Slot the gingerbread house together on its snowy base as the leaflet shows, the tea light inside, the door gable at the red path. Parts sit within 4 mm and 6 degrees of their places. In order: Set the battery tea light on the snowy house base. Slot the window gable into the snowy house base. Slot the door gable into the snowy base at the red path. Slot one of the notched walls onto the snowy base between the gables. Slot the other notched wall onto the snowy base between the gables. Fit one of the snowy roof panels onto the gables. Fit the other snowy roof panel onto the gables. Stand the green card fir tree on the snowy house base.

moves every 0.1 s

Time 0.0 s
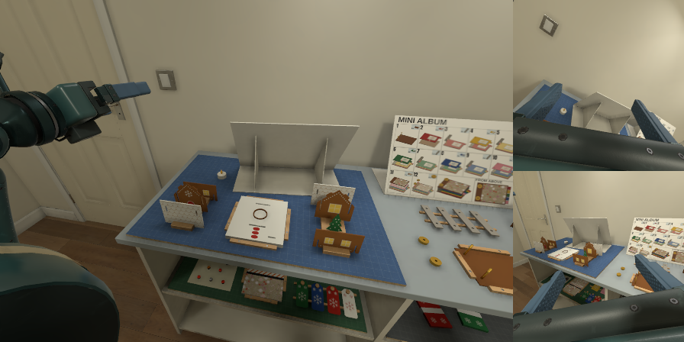C533 R622563254468506595592480533110e586609184 L439524356530506595589461475110e400592290 E526533

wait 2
L500498501501500499500
L500494504502499497500
L500490506504498494500e499498501
L500486508505497493500e498497502
L501483509507498491500e498497501
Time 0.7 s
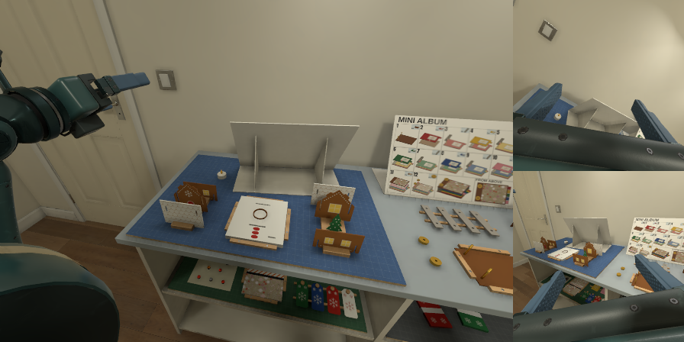C533 R622563254468506595592480533110e586609184 L439520358528500596586456475110e400591291 E526533

L501479511509498489500e499497502
L502477511511498488500e499498502
L504473510513499487500e499497504
L507471508515501487500e499496504
L510469506516503487500e498495504
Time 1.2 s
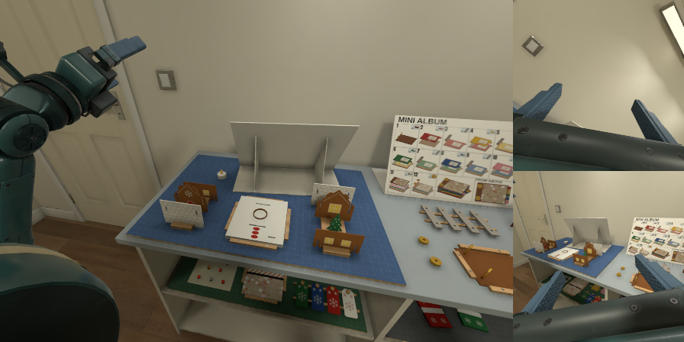C533 R622563254468506595592480533110e586609184 L441507363524475594576445466110e399589293 E526533

L514469503518505487500e498495503
L519470500519508489500e498495504
L526472495520511491500e498494505
L533475490520515494500e499493506
L542481483520519498500e499493505
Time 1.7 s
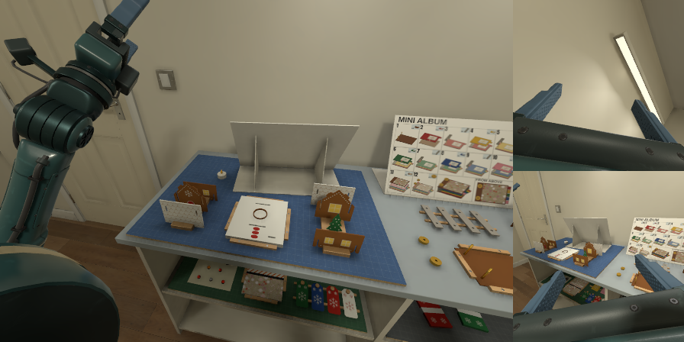C533 R622562254468506595592480532110e586609184 L452492362531441575557449436110e398585296 E526533

L550488477519522502500e499492506
L558496470518526506500e499491508
L565506464516530511500e499490510
L569517458513532516500e500489512
L569528454511531522500e501487513
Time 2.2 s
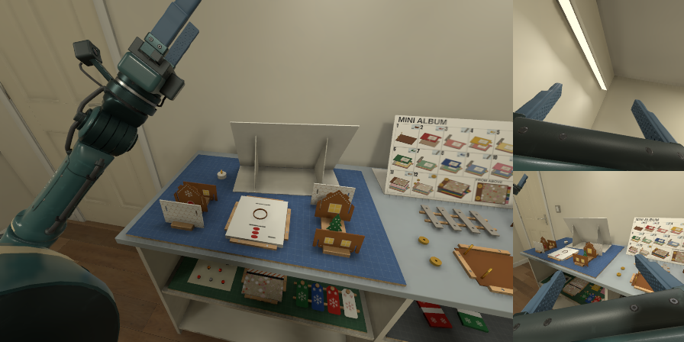C533 R622563254468506595592480533110e586609184 L479491348562431537527475407110e398581300 E526533

L564538454508529526500e503485514
L558547457505525530500e502485514
L550555463503521533500e502484515
L541561470502516536500e503482515
L531564480500510537500e502483513
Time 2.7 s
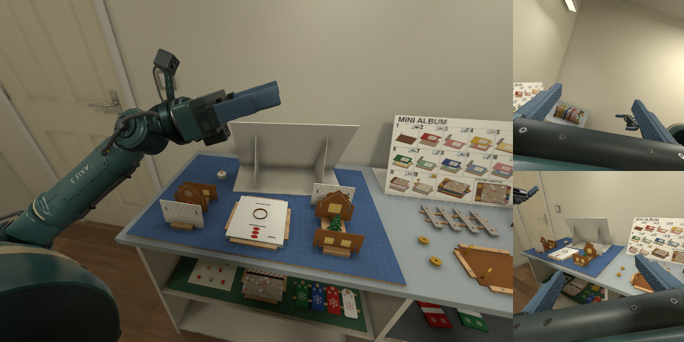C533 R622563254468506595592480532110e586609184 L511518326597477493490488401110e399574308 E526533

L521565490499503537500e502483512
L512565500498498536500e501483511
L503561510498493534500e502483510
L495555518498488532500e501484508
L488548522499485529500e499486506
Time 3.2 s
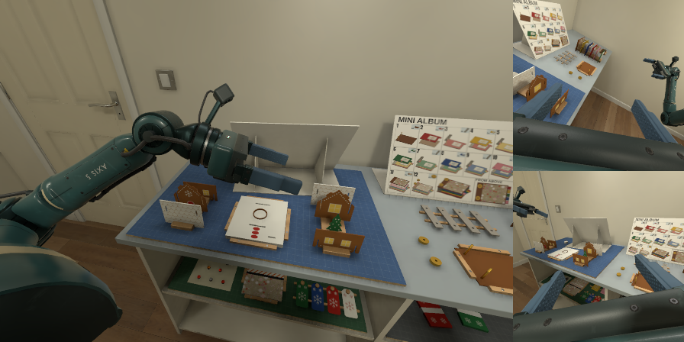C533 R622563254468506595592480532110e586609184 L516550328593537499506482402110e400566313 E526533

L484541525500483525500e500487505
L481534527500482522500e500488505
L479527527501482519500e499489504
L479521525502482515500e500491503
L480515522502483512500e500493502
